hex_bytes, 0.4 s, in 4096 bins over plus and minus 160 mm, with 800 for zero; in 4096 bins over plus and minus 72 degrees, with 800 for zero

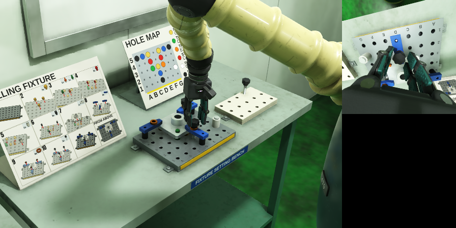R 106 800 1275, 0 100 0, -96 0 -29, 37. Camera 913, 2 53 85, 100 -3 0

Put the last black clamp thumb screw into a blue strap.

6455B47048007FF713A3A
